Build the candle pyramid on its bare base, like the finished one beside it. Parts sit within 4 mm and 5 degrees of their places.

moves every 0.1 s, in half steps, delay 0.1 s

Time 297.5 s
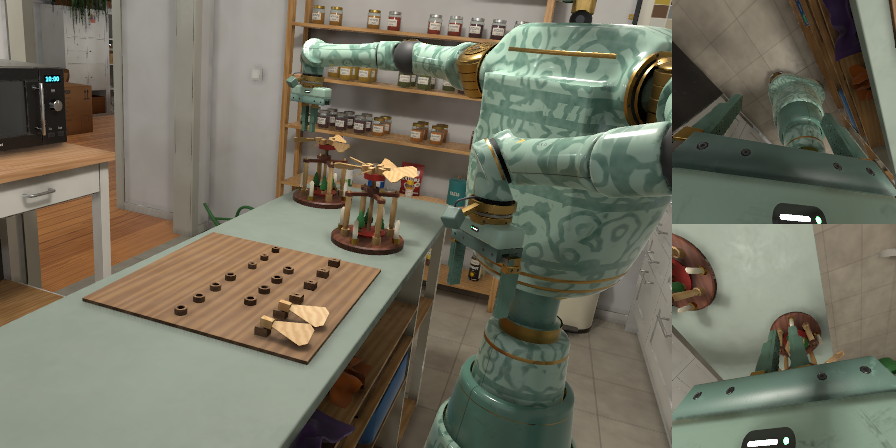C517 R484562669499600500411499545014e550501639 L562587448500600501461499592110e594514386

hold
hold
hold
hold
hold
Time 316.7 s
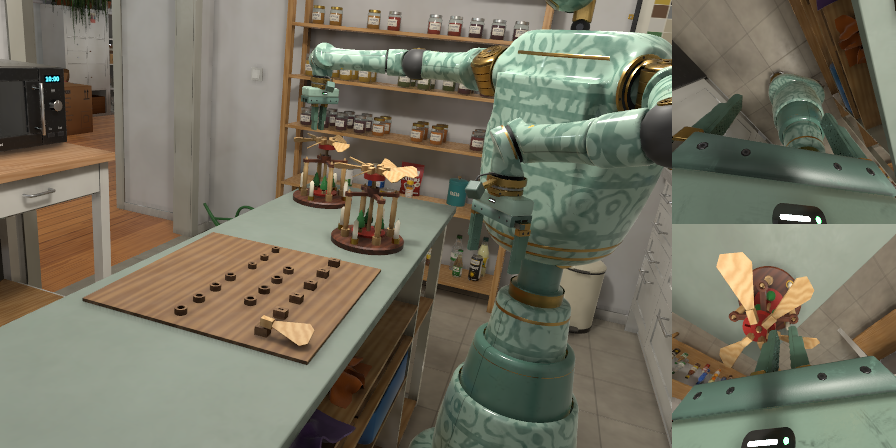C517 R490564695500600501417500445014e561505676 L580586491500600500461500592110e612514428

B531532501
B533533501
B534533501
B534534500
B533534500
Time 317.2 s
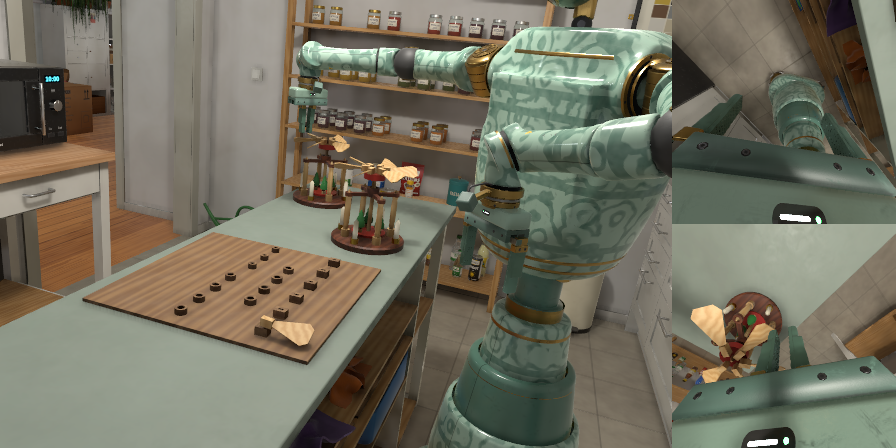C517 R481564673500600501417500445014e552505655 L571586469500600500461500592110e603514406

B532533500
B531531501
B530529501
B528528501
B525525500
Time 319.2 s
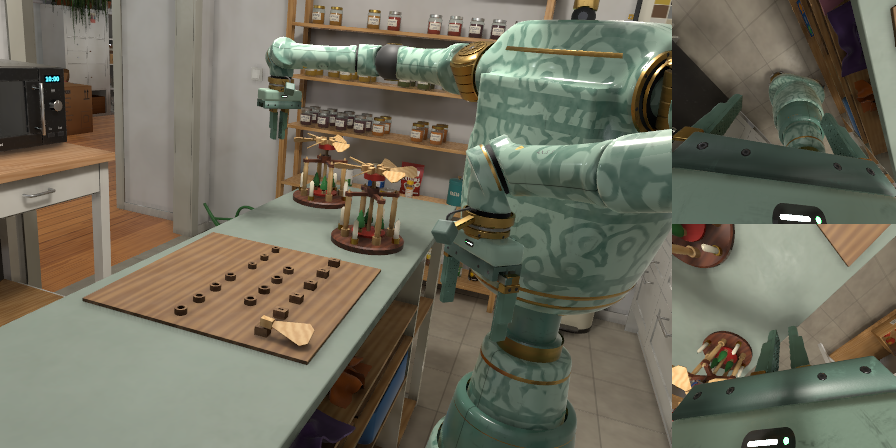C517 R465563629500600501418501443014e537504617 L556586430500600500461500592110e588514367

R510530398502490501500
R509534394500490500500
R511536395500488500500
R511536395499488502500
R511534395499488502503
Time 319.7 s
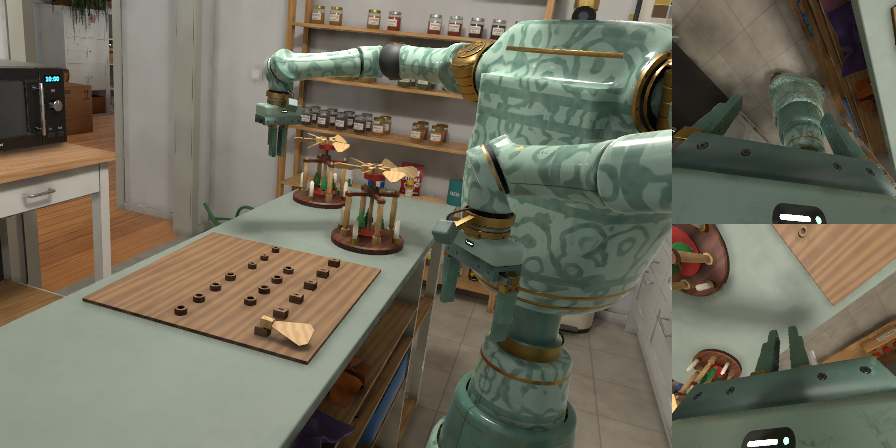C517 R468571604499600503423501436014e539504617 L556586430500600500461500592110e588514367

R509532392498488499500
R509530392500488500500
R509530392499488502500
R509530392499486502500
R509528394500486500500
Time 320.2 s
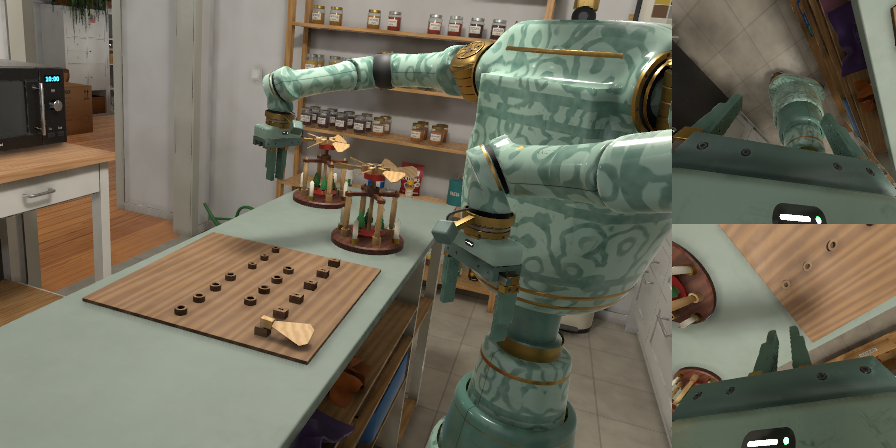C517 R470579576497600503431500428017e532511613 L556586430500600500461500592110e588514367

R509526392502486501503e454534457
R509526392501486502500e456534453
R509526392499486502500
R512526391499488502500
R509526392499488502500
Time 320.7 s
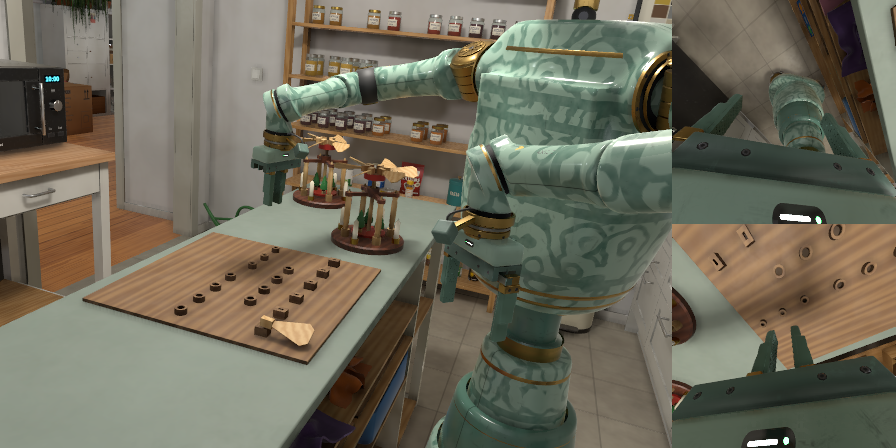C517 R473587548496600504440501420020e521521602 L556586430500600500461500592110e588514367

R509526392499486502500
R509526392499486502503
R513526393501488502500
R513526393501488502500
R513524393499488502500
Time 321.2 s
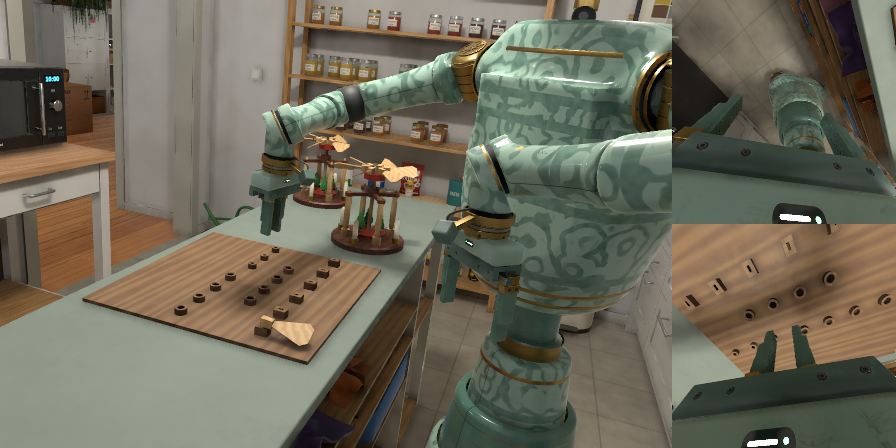C517 R475594520494600504450500414023e510531583 L556586430500600500461500592110e588514367

R512524391499488502500
R514526391499490502500
R516528392499490502500
R515528394499490502500
R515530396499490502500
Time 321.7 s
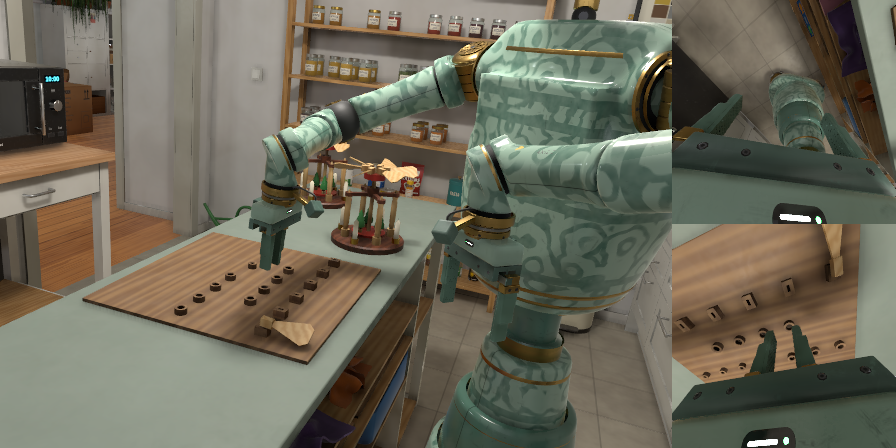C517 R479601492493600504459500409023e506539558 L556586430500600500461500592110e588514367

R512532403499492502500
R510532419499492502500
R508528446
R505522470
R501514490498498501500
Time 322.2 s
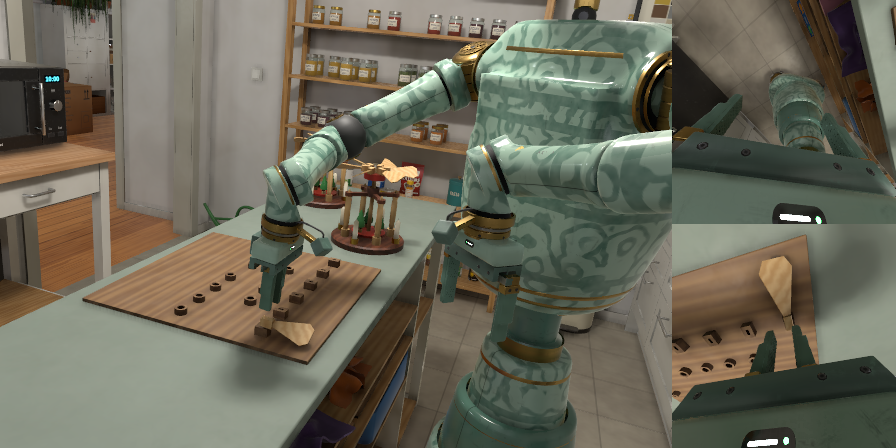C517 R482609469492600504465501406023e508543536 L556586430500600500461500592110e588514367

hold
R501500502500500500500
hold
hold
R498510499498498499500
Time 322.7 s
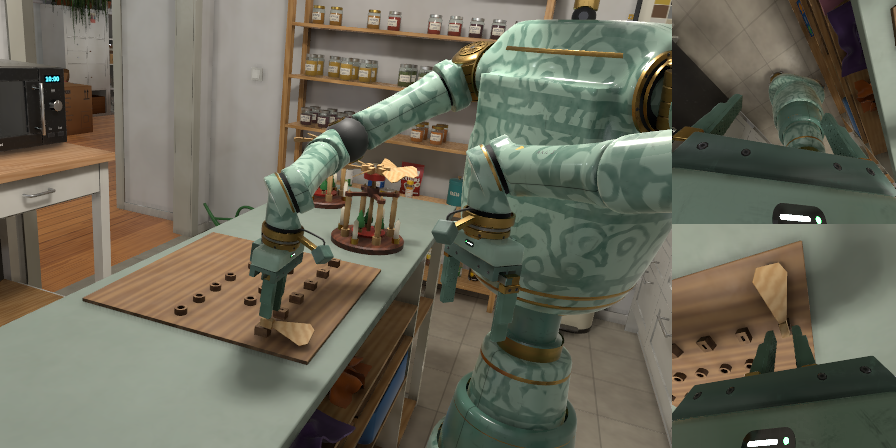C517 R482611468492600503466500406023e509544534 L556586430500600500461500592110e588514367

R498522499499498498500
R500528500
R500526500
R499516502
R500508500
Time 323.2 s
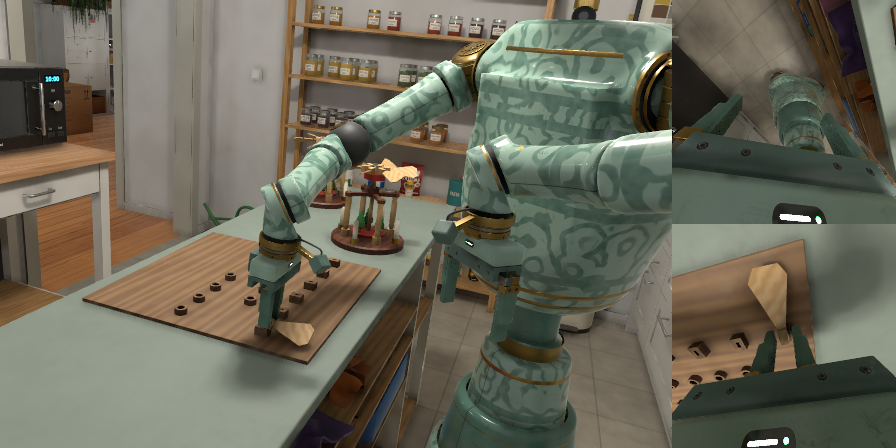C517 R482616467493600503467500406023e511545533 L556586430500600500461500592110e588514367

hold
R502500501
hold
R499498502500500500486
R500498500
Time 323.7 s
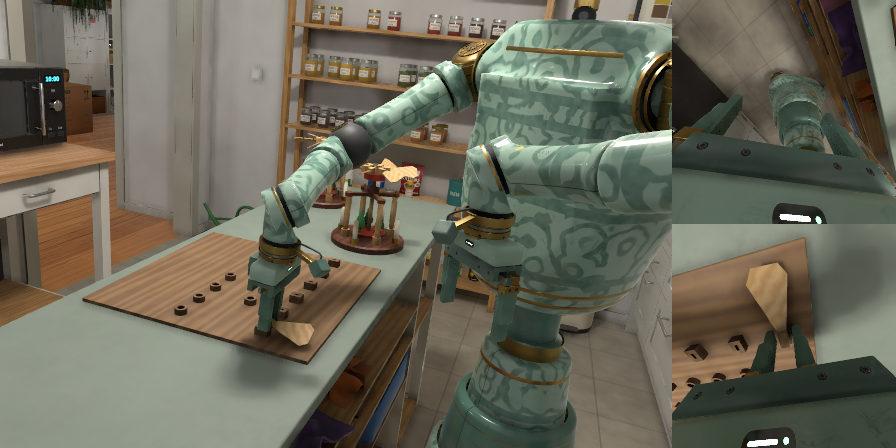C517 R482617467493600502467500406022e511546532 L556586430500600500461500592110e588514367

hold
hold
R500494500
R500482500
R500468500
R502454501
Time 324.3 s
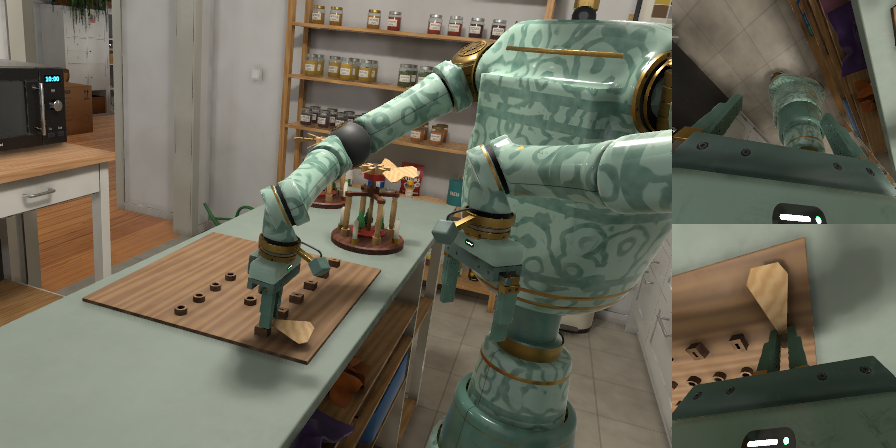C517 R482615467493600503467500406011e511545533 L556586430500600500461500592110e588514367

R500438500
R500422500
R500414500
R502410501
R502410501
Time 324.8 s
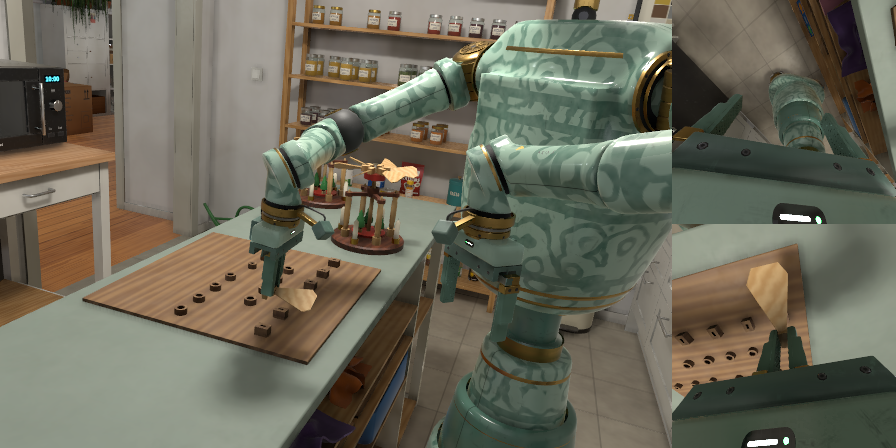C517 R482599467493600502467500406011e506539536 L556586430500600500461500592110e588514367

R500410500
R501412498
R500412500
R502412501
R502416501
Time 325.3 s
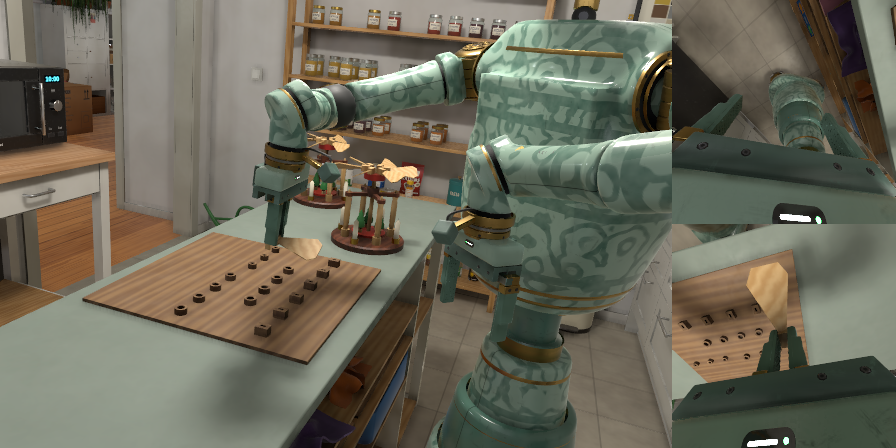C517 R482576467493600502467500406011e501526537 L556586430500600500461500592110e588514367

R502430501
R500450500
R500472500
R500488500
hold
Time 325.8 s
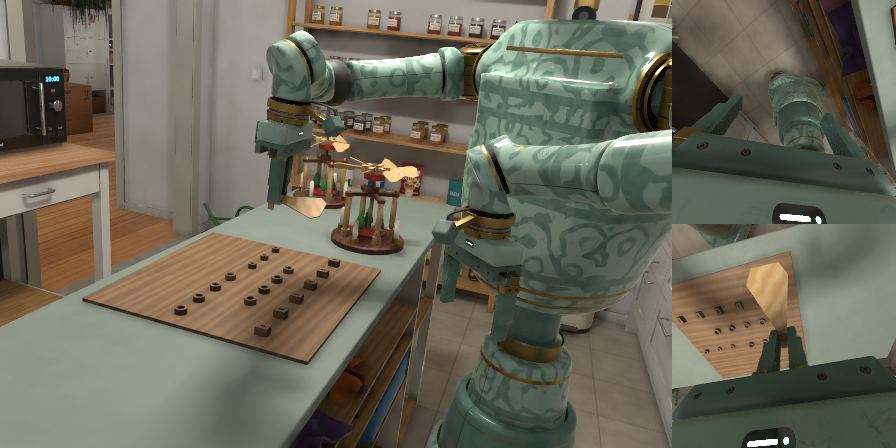C517 R482560467493600503467500406011e498516537 L556586430500600500461500592110e588514367

hold
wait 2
B499499500
B497496500
B493492500
B488488500
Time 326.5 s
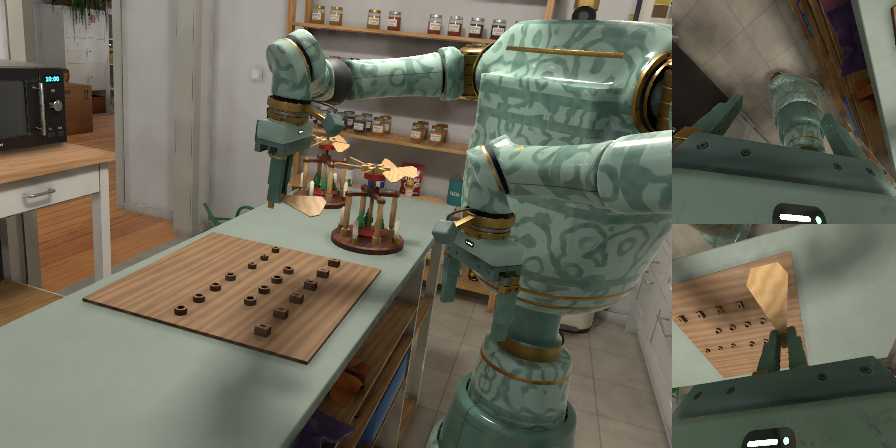C517 R482560468493600503467500406011e499516538 L556587431500600500461500592110e588514368

B484484500
B481480500
B478477500
B474474500
B471470500
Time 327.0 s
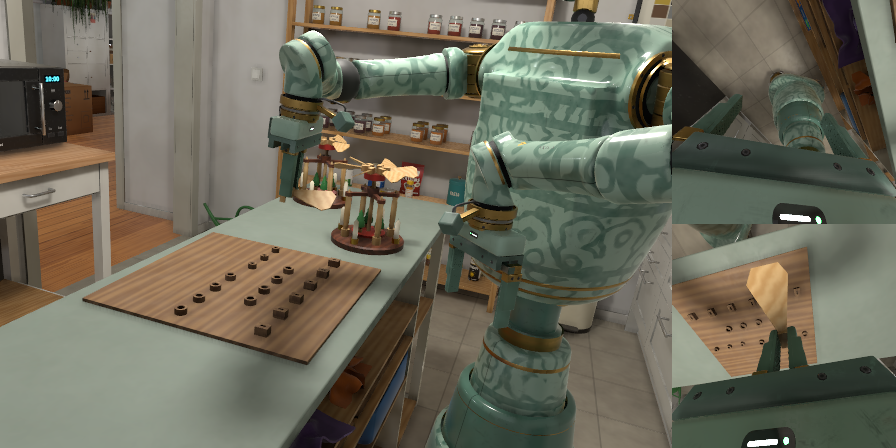C517 R486560479493600503467500406011e503516549 L560587442500600500461500592110e592514380

B468467500
B466464500
B464462500
B462460501
B461460501
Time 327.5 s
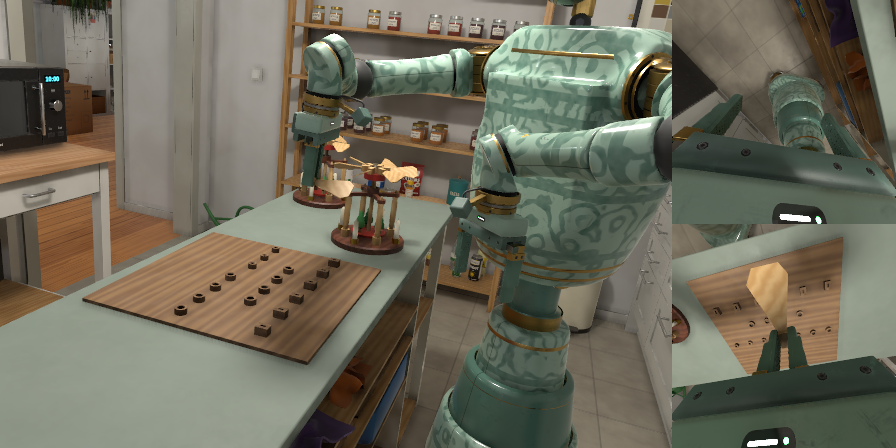C517 R495560502493600503467500406011e512516572 L569587465500600500461500592110e601514402

B460459500
B459458500
B459458500
B460458500
B461459500
